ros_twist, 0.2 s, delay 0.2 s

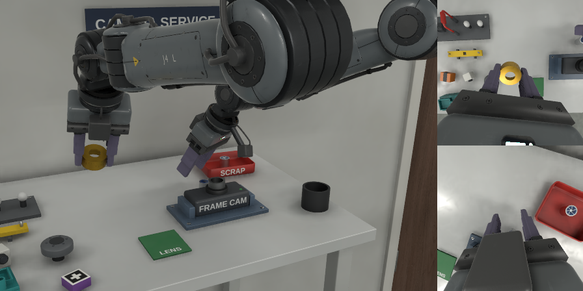R 490 15 851, 45 26 -85, 50 -87 0, 46. L 354 258 957, 44 2 -90, -20 -97 -11, 41. Base. Camera -474 452 1270, 84 -44 -33, -46 -89 2

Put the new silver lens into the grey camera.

right_twist: {linear: {x: -0.078, y: -0.032, z: 0.002}, angular: {x: 0.00, y: 0.00, z: 0.00}}
right_gripper: {position: 0.046}
left_twist: {linear: {x: 0.000, y: 0.000, z: 0.000}, angular: {x: 0.00, y: 0.00, z: 0.00}}
left_gripper: {position: 0.031}
cmd_vel: {linear: {x: 0.000, y: 0.000}, angular: {z: 0.00}}
